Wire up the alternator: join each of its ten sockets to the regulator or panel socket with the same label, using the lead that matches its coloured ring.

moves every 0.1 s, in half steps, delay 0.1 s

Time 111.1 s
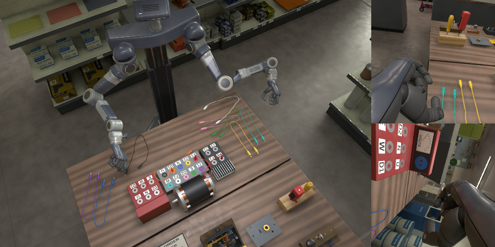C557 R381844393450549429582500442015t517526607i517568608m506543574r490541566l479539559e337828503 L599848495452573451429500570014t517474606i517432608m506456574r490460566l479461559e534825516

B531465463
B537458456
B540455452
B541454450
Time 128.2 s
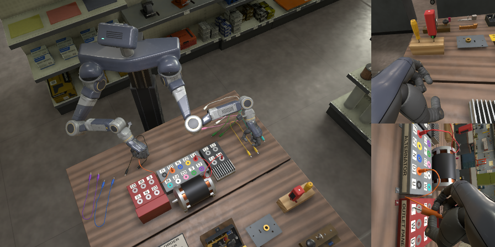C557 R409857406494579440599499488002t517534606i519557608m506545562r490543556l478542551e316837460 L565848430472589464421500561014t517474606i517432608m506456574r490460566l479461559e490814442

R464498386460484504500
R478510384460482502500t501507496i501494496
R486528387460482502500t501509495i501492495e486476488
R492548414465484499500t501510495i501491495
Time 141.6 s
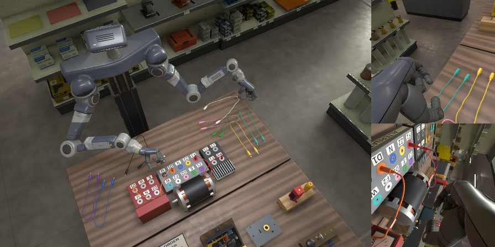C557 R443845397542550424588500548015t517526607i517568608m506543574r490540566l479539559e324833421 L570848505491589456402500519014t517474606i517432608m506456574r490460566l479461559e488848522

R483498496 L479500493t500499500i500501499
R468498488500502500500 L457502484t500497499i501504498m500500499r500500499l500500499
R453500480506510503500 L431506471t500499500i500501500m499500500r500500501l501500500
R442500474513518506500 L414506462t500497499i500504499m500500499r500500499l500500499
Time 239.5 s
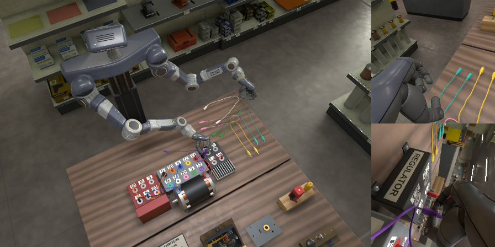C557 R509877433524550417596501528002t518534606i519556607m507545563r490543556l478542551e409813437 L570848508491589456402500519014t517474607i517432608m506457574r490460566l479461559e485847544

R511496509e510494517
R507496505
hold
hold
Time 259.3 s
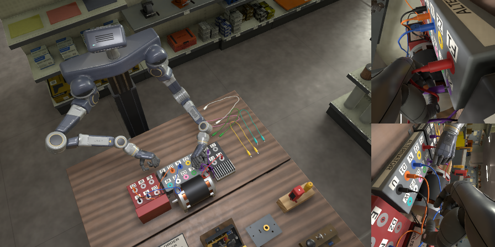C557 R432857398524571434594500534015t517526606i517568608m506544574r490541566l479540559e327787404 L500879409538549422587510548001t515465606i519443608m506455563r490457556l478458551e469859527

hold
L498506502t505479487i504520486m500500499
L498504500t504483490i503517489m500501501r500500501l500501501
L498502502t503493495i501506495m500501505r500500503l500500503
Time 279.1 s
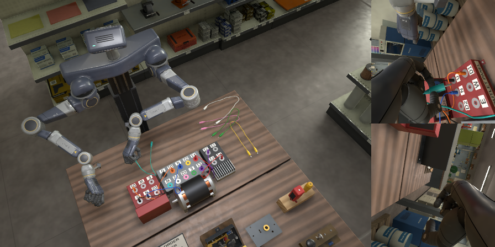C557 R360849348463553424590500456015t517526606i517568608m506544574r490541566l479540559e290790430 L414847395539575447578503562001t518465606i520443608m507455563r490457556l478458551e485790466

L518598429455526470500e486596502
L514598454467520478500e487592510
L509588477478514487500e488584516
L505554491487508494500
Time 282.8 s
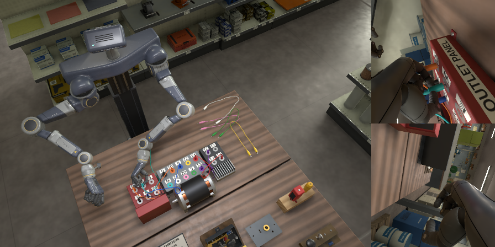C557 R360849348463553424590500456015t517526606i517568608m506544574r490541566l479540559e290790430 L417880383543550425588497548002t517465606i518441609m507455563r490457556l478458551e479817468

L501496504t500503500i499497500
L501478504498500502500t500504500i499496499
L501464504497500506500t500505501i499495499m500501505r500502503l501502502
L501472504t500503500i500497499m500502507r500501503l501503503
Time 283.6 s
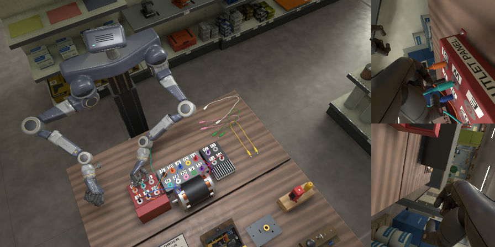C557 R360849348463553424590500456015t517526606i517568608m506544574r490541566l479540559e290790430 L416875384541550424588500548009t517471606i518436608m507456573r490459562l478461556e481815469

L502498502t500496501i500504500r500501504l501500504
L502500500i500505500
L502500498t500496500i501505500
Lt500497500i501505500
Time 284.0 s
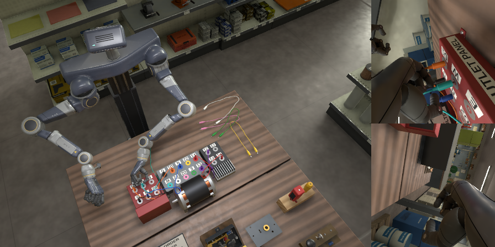C557 R360848348463553424590500456015t517526606i517568608m506544574r490541566l479540559e290790430 L417875383541550424588500548003t517467607i518440608m507457574r490460566l479461559e481815469

Li501505500
L500500502t500498500i500505500
Lt500498500i500505500
Lt500497500i500503500
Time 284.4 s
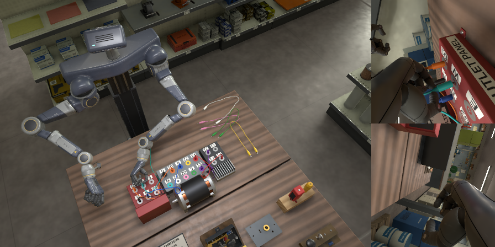C557 R360849348463553424590500456015t517526606i517568608m506544574r490541566l479540559e290790430 L417875383541550424588500548000t517464607i519446609m507457574r490460566l479461559e481815469

Lt501499498i501503498
L502500502t501490494i502511493m500500498r500499498l500500498
Lt503482488i504518487m500500497r500500497
L501502504t503480487i504519486m500500497l501500497
L501506506m500500497r500500497
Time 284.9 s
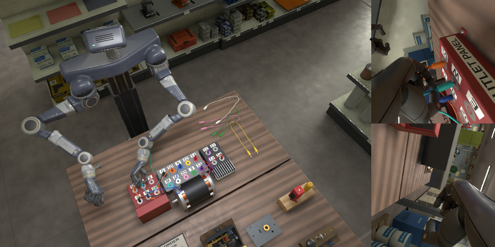C557 R360849348463553424590500456015t517526606i517568608m506544574r490541566l479540559e290790430 L417875383541550424588500548000t518463605i520447608m507457571r490460564l478461558e481816469

L501508506t503481488i504519486m500500497r500500497l501499497
L501512508m500500497
L501518508m500500497r500500497l500500498
L503522508m500500497l500500498
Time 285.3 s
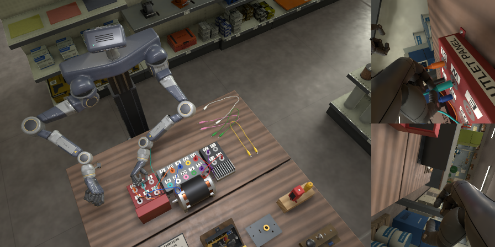C557 R360848348463553424590500456015t517526606i517568608m506544574r490541566l479540559e290790430 L417876383541549423588500548000t517462605i519447608m507457568r490460561l479460555e481817469

L503524508
L505526507m500500497r500499498l500499498
L507526507e496508501
L509528509
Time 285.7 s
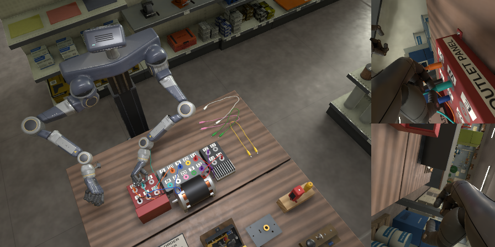C557 R359849348463553424590500456015t517526606i517568608m506544574r490541566l479540559e290790430 L417877383541549423588501547000t516462605i519446608m507456564r490460558l478460552e481818470

Lm500499499r500499499l500499499
L507528507
L507528507
Lr500499499
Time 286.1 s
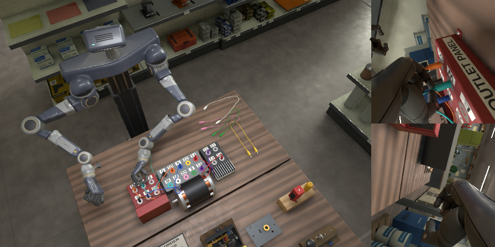C557 R359848348463553424590500456015t517526606i517568608m506544574r490541566l479540559e290790430 L417878383541549423588501547000t516461604i519446608m507456563r490459557l478459551e481818470

Rt500501500 L507524507
Rt500503499i500497499 L503508506
Rt500502500i500498500 L499492504m500499500r499499499
Rt500504499i501496498m500500499 L498488502t503489494i503512491m500500502r500500501l500500501
Rt500499501i500500501m500500501 L501490504t501501500i500498498m500501507r500501504l501503503
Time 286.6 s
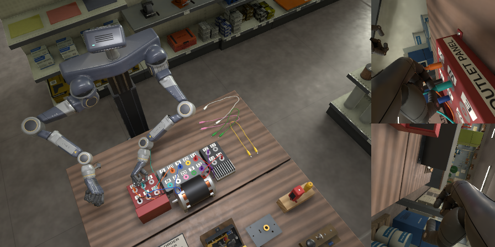C557 R360849347463553424590500456012t517528606i517566608m506544574r490541566l479540559e290790430 L417877383541551424588500548000t517462605i519447608m507455563r490458556l478458551e481816469

Rt500499501m500500501 L501490504t500509500i498487500r500501506l501502507
R501496508 L501488504t499512501i498485500m499501505r500501505
R513498520 L499490504t499512502l500500504
R526500539 L501490504t499505501i499496500m500500505r500500502
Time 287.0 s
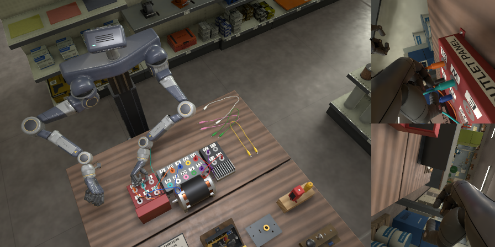C557 R361848349463553424590500456012t517528607i517566608m506544574r490541566l479540559e290791430 L417875383541550424588500548013t517473606i517432607m506457570r490459562l479461558e481815469

R541500561510498497500 L497478508t500501500r500500502l500500502
R551498578519498491500 L493460519i500501500r500500502
R559494593530498486500e515470480 L488436532500496500500r500500502e509454489
R565494600540498480500e519458479 L492420542502490500500e503466492
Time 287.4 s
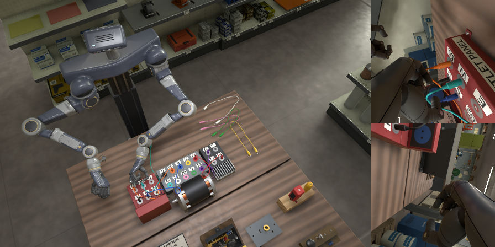C557 R370849362466562429590500457012t517528607i517566608m506544574r490541566l479540559e292788428 L415869386541550424588500548014t517474606i517432607m507457574r490459565l478461560e483809468

R567496602544496480500 L513416553502484502500r500501501e520452501
R567496602546494481500 L543422561502482502500e536444513
R567496602546494481500 L573444560502480500500e551462533
R567498602546494481500 L595468557500478500500e560484552
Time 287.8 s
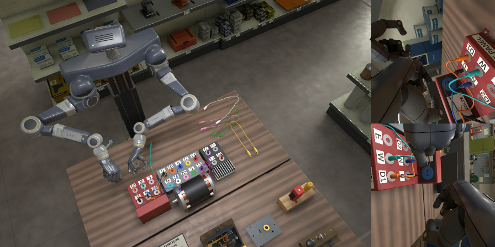C557 R384849385479586453592500460013t517528607i517566608m506544574r490541566l479540559e296781423 L421852397549552430582500557014t517474606i517432607m507457574r490460566l478461560e491800471

R567500602546492481500 L606486552500476500500e561488560
R566506600546490481500 L610496549500476500500e562486568
R562526594544488484500 L610498547500478500500e559488577
R557550587544486486500 L610500547502478500500e554486581
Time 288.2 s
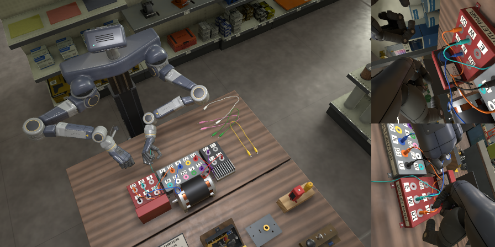C557 R400850407494598484594500466012t517528607i517566608m506544574r490541566l479540559e302784418 L444849408560552439571500570014t517474606i517432607m507457574r490460566l478461560e504797486

R552570580545484488500 L610500547502478500500e546484584
R548584570545482488500 L610498547500478500500e543482591
R543594563543478490500 L610500547500478500500e535482592
R538600555539474492500e547586487 L610498547500478500500e527478589
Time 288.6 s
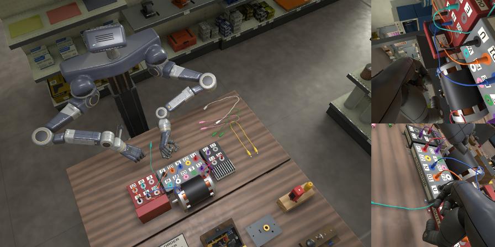C557 R412869427503598521598501481013t517528607i517566608m506544574r490541566l479540559e310798413 L472849420570553451557500582014t517474606i517432607m507457574r490460566l478461560e513794506

R533598546536468495500e548604499 L610498547500478500500e518476588
R528588539530466498500 L607498546500478500500
R523568531522468499500 L607498546500478500500
R515548524512476498500 L610500547500478500500e501476581
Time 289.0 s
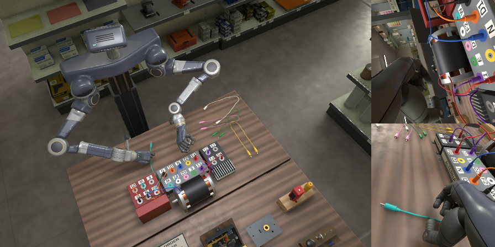C557 R419888436497590543600501505013t517528607i517566608m506544574r490541566l479540559e321819414 L496849430576553463543500590014t517474606i517432607m507457574r490460566l478461560e516789526

R506524513504486499500 L610498547500478500500e495470567
L607498546500478500500
R498500500500500500500 L607498546500478500500
L605498546500478500500
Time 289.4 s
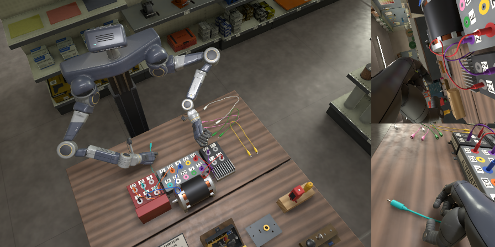C557 R420892438495589545599500511013t517528607i517566608m506544574r490541566l479540559e324822414 L518849439581553475530500595014t517474606i517432607m507457574r490460566l478461560e515784541

L599496543500480500500e489484534
L588498536500480500500e493484521
L569498529500482500500e497488506
L547496520500488498500e499494504
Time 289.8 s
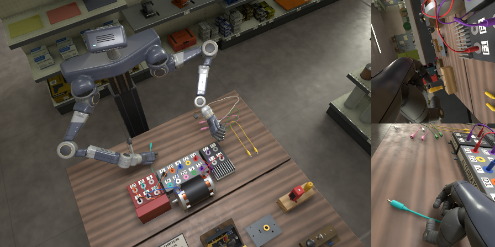C557 R420891437495589545599500511013t517528607i517566608m506544574r490541566l479540559e324822414 L540848448584554489513500599014t517474606i517432607m507457574r490460566l478461560e513781548

L522498511500494498500e500498500
Le500504500
L498498500
hold
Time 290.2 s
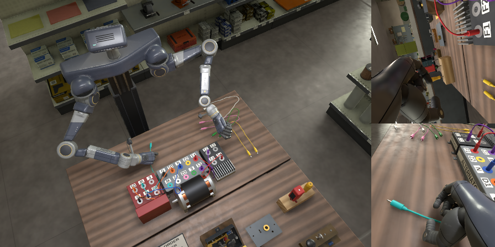C557 R420892438495589545599500511013t517528607i517566608m506544574r490541566l479540559e323823414 L544848450584553491511500599014t517474606i517432607m507457574r490460566l478461560e513781548

hold
hold
R498500500 L494498501
R496500501
L494498501
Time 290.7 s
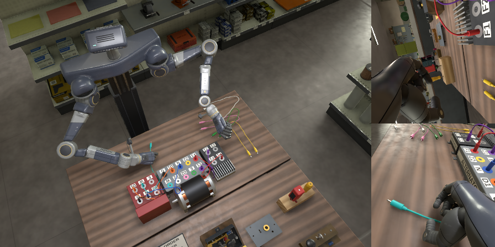C557 R420892437495589545599500511013t517528607i517566608m506544574r490541566l479540559e323823414 L543848450584553491511500599014t517474606i517432607m507457574r490460566l478461560e513781548

hold
hold
hold
R497502535500506500500t500501500i500499500e496494501
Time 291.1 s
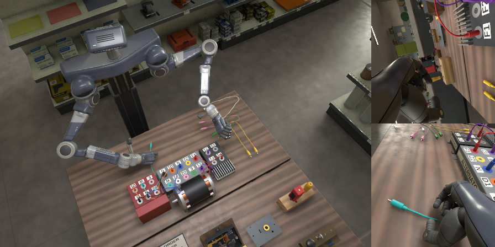C557 R420892437495589545599500511013t517528607i517566608m506544574r490541566l479540559e323823414 L543848450584553491511500599014t517474606i517432607m507457574r490460566l478461560e513781548

R494504572500510500500e494488499
R494504586500512500500
R493506580500512500500t500501500
R495514551500508498500i500499499
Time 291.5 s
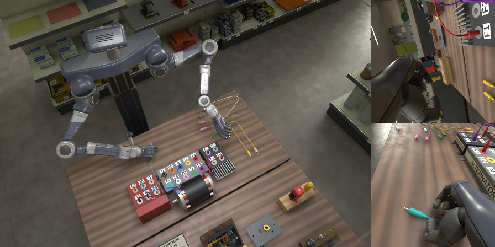C557 R419893453498589545600501503011t518529607i518566608m506544574r490541566l479540559e323820413 L543848450584553491511500599014t517474606i517432607m507457574r490460566l478461560e513781548

R499526518
R498530502
R498528500t500504500i500496500
R498518502i500495500
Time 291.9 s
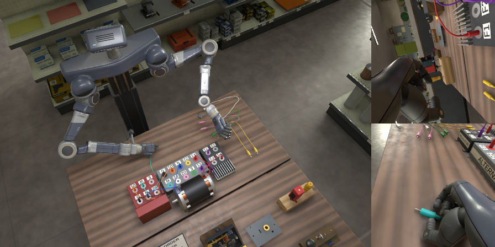C557 R419900456500589545600500501008t518531607i518563608m506544574r490541566l479540559e323824415 L543848449584553491511500599014t517474606i517432607m507457574r490460566l478461560e513781548

R498508502t500504500
Ri501495500
Ri501495500
Rt500502500i501495500
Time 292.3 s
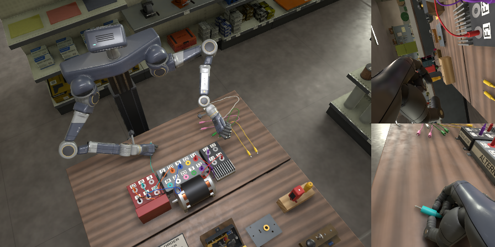C557 R419900456500589545600500501003t518533606i519559608m506544574r490541566l479540559e323825415 L543848450584553491511500599014t517474606i517432607m507457574r490460566l478461560e513781548

Rt500501499i500497499
Rt500507496i501493496m500500497r500500498l500500498
Rt501512494i502489493r500500497
R496500501t501513494i502488493m500500497l501500497
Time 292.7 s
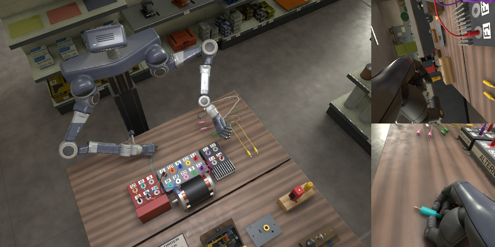C557 R419900456500589545600500501001t518534605i519557607m506544572r490541564l479540558e323825415 L543848450584553491511500599014t517474606i517432607m507457574r490460566l478461560e513781548

R497484496i502489494m500500497r500500497e503484490
R499464494500498500500t501510496i502490496m500500497r500500497l501501498e502472484
R503442492498492500500t500506497i501494497m500500497l500500498
R502422488496484501500t500505498i500495498m500500497r500500497l500500498
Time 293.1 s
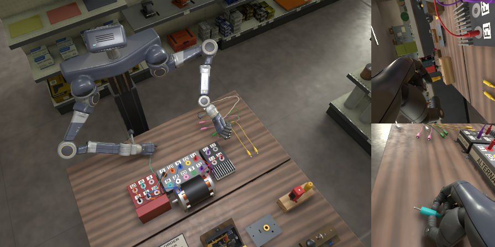C557 R419893454498589545600500504001t518534606i520557608m506544569r490541561l479540555e324819413 L543848450584553491511500599014t517474606i517432607m507457574r490460566l478461560e513781548

R503402481494476499500m500500497l500500498
R505386479490470497500t501506497i501494497m500500497r500501497l500501498e514436472
R507380475488468498500t501507496i501493496m500500497l500501498e518430471
R508382469485468496500t501508496i501492495l500501498e519434477
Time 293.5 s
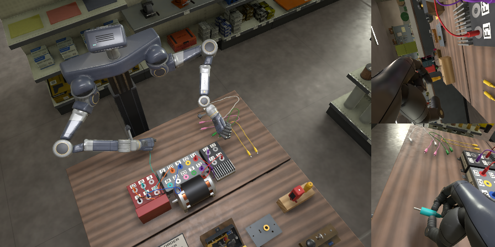C557 R420869449491593537597500524002t518534606i519557608m506544565r490541558l479541552e326806407 L543848450584553491511500599014t517474606i517432607m507457574r490460566l478461560e513781548

R509384460483468494500t501510495i501490494m500501498r500501499
R510388454481470493500t501511495l500501499
R509392448481472491500t501512494i502489494r499501499e515446490
R510394442480474489500r499501499e515446492
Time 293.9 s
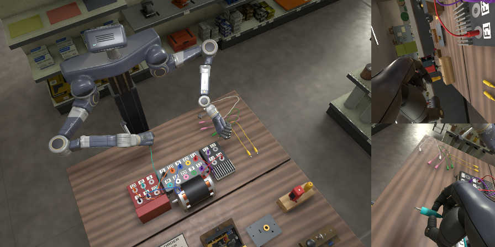C557 R422845438490597520589500546002t517534606i518557607m506545563r490542556l478542551e329793404 L543848450584553491511500599014t517474606i517432607m507457574r490460566l478461560e513781548

R511396436478476487500e516456496
R511400434476478485500e516458498
R509400436475480483500e508460499
R509400436477480483500e512462500
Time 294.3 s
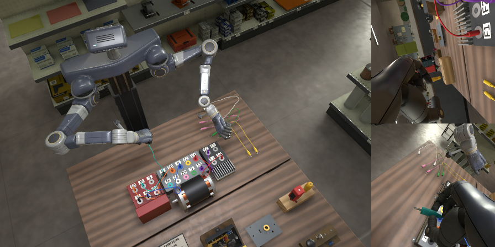C557 R425823423499600502580500560001t517534606i519557607m506545563r490543556l478542551e331784403 L543848450584553491511500599014t517474606i517432607m507457574r490460566l478461560e513781548

R509402434477482481500e510466501
R511408434475484479500e512474500
R522426424475488477500e514478500
R535460420477488477500e522496497
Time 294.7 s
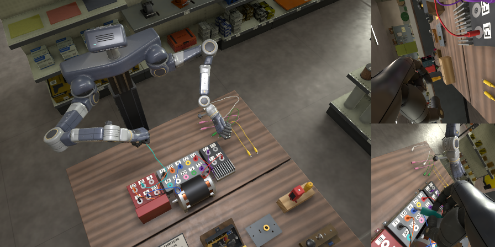C557 R430803407515598484572500569001t517534606i519557607m506545563r490543556l478542551e333777403 L543848450584553491511500599014t517474606i517432607m507457574r490460566l478461560e513781548

R545518433476488475500
R550574453476490475500
R546606467476492473500e499582496 Le501500496
R543612478476492473500e492590503
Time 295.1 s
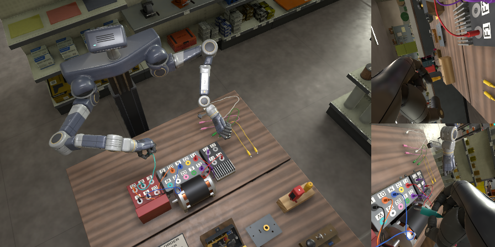C557 R441815395534589470566500575001t517535606i519557607m506545563r490543556l478542551e336789402 L543848449584553491511500599014t517474606i517432607m507457574r490460566l478461560e513781548

R540614482476492471500e495594509
R540616484476492471500e496602517
R534618485476494471500e495606525
R527622488478496471500e493612537
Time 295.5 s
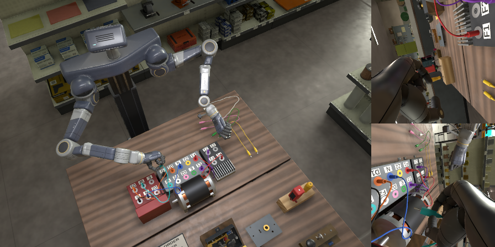C557 R451839389553573458562500578001t517535606i519557607m506545563r490543556l478542551e335810405 L543848450584553491511500599014t517474606i517432607m507457574r490460566l478461560e513781548

R515626492478496471500e491622554
R506624497478496471500e493620568
R500608500481496476500e499602567
R500586500486498484500t501510495i502490494e508578559
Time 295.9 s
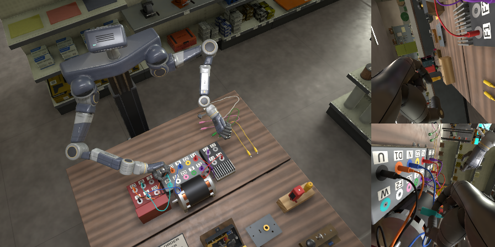C557 R454865388567554450560500580001t517535606i519557607m506545563r490543556l478542551e334834418 L543848450584553491511500599014t517474606i517432607m507457574r490460566l478461560e513781548

R502564498493500491500t501508496i502491495e513548539
R504546497t501506498i501494498m500501499
R505522491
R509504489
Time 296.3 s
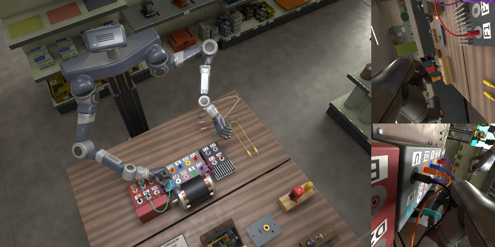C557 R455875386569550448560500580002t517534607i519557608m506546562r490543556l478542551e337841424 L543848450584553491511500599014t517474606i517432607m507457574r490460566l478461560e513781548

R509498491
R507498493
hold
R498498498
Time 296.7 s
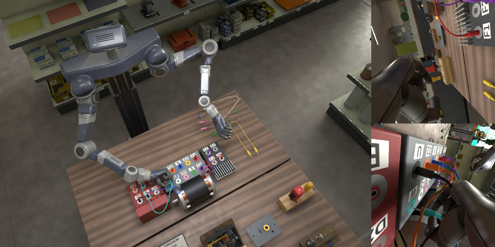C557 R457875384569550448560500580003t517534607i518557608m506546562r490543556l478542551e339841423 L543848450584553491511500599014t517474606i517432607m507457574r490460566l478461560e513781548

hold
hold
hold
R498500500504500497500
R498500500507500493500
